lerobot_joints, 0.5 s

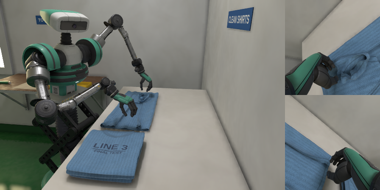R joints 45 35 -62 123 14 -80 56, 458 -20 89, 16 4 -99, 96 24 16, 26, tips 15 26 124, 21 68 125, 4 68 125, -13 68 121, -28 70 109. L joints -14 141 -37 121 39 -6 104, 344 482 75, -21 0 -98, -93 -29 20, 27, tips 15 -26 124, 21 -67 125, 4 -67 125, -12 -68 122, -27 -70 109. Torso joints 263. Base. Camera 971 -1028 589, -37 87 -32, 92 39 0
{"right_j1.pos": 44.8, "right_j2.pos": 34.7, "right_j3.pos": -61.6, "right_j4.pos": 123.0, "right_j5.pos": 13.6, "right_j6.pos": -79.6, "right_j7.pos": 55.9, "right_grip.pos": 28, "right_thumb_x.pos": 15.1, "right_thumb_y.pos": 26.1, "right_thumb_z.pos": 124.0, "right_index_x.pos": 21.4, "right_index_y.pos": 67.7, "right_index_z.pos": 125.2, "right_middle_x.pos": 4.5, "right_middle_y.pos": 67.5, "right_middle_z.pos": 124.9, "right_ring_x.pos": -12.7, "right_ring_y.pos": 67.7, "right_ring_z.pos": 121.3, "right_little_x.pos": -27.5, "right_little_y.pos": 70.1, "right_little_z.pos": 108.8, "left_j1.pos": -14.2, "left_j2.pos": 141.4, "left_j3.pos": -36.7, "left_j4.pos": 121.0, "left_j5.pos": 38.6, "left_j6.pos": -5.5, "left_j7.pos": 104.2, "left_grip.pos": 28, "left_thumb_x.pos": 15.2, "left_thumb_y.pos": -25.8, "left_thumb_z.pos": 124.1, "left_index_x.pos": 20.9, "left_index_y.pos": -67.3, "left_index_z.pos": 125.1, "left_middle_x.pos": 4.0, "left_middle_y.pos": -67.4, "left_middle_z.pos": 125.4, "left_ring_x.pos": -12.4, "left_ring_y.pos": -67.6, "left_ring_z.pos": 121.9, "left_little_x.pos": -27.4, "left_little_y.pos": -69.6, "left_little_z.pos": 109.2, "t1.pos": 263.3, "forward.pos": 0.0, "left.pos": 0.0, "turn_left.pos": 0.0}

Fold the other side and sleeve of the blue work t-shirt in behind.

{"right_j1.pos": 44.8, "right_j2.pos": 34.7, "right_j3.pos": -61.6, "right_j4.pos": 123.0, "right_j5.pos": 13.6, "right_j6.pos": -79.6, "right_j7.pos": 55.9, "right_grip.pos": 27, "right_thumb_x.pos": 15.0, "right_thumb_y.pos": 26.2, "right_thumb_z.pos": 124.0, "right_index_x.pos": 21.2, "right_index_y.pos": 68.0, "right_index_z.pos": 125.0, "right_middle_x.pos": 4.5, "right_middle_y.pos": 67.5, "right_middle_z.pos": 124.9, "right_ring_x.pos": -12.6, "right_ring_y.pos": 67.6, "right_ring_z.pos": 121.5, "right_little_x.pos": -27.4, "right_little_y.pos": 70.2, "right_little_z.pos": 108.8, "left_j1.pos": -25.0, "left_j2.pos": 144.2, "left_j3.pos": -29.7, "left_j4.pos": 118.4, "left_j5.pos": 55.0, "left_j6.pos": -6.4, "left_j7.pos": 95.0, "left_grip.pos": 28, "left_thumb_x.pos": 15.4, "left_thumb_y.pos": -25.6, "left_thumb_z.pos": 124.3, "left_index_x.pos": 21.0, "left_index_y.pos": -67.7, "left_index_z.pos": 125.0, "left_middle_x.pos": 4.0, "left_middle_y.pos": -68.2, "left_middle_z.pos": 125.0, "left_ring_x.pos": -12.3, "left_ring_y.pos": -67.7, "left_ring_z.pos": 121.9, "left_little_x.pos": -28.0, "left_little_y.pos": -69.9, "left_little_z.pos": 108.8, "t1.pos": 263.2, "forward.pos": 0.1, "left.pos": 0.0, "turn_left.pos": 0.0}
